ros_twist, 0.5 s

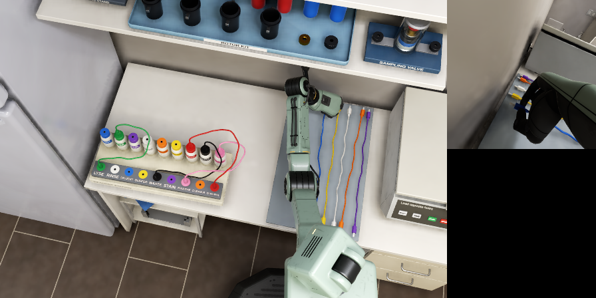R 793 -101 797, 25 -5 -97, -20 -98 0, 0, tips 23 42 128, 24 68 131, 8 54 76, -13 52 67. Base. Camera -177 210 2530, 41 4 -91, 6 -100 -2

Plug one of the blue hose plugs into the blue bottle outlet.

twist: {linear: {x: -0.126, y: 0.026, z: 0.077}, angular: {x: -0.15, y: 0.08, z: 0.41}}
gripper: {position: 0.000}
thumb: {thumb_x: 0.000, thumb_y: 0.002, thumb_z: -0.002}
index: {index_x: 0.000, index_y: -0.002, index_z: -0.002}
middle: {middle_x: 0.000, middle_y: 0.000, middle_z: 0.000}
ring: {ring_x: 0.000, ring_y: 0.000, ring_z: 0.000}
cmd_vel: {linear: {x: 0.000, y: 0.000}, angular: {z: 0.000}}
